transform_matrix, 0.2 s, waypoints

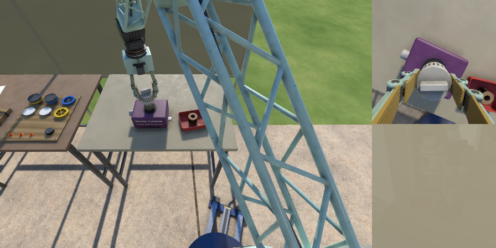R 620 662 205, 0 0 -100, 60 -80 0, 72. Base. Camera 50 235 832, 57 20 -79, 34 -94 0
matrix: 0.803 0.596 0.002 0.620 0.596 -0.803 -0.001 0.662 0.001 0.002 -1.000 0.205; gripper: 0.072
base: 0.000 0.000 0.000

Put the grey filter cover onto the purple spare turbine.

matrix: 0.797 0.604 0.002 0.619 0.604 -0.797 -0.005 0.662 -0.002 0.005 -1.000 0.199; gripper: 0.064
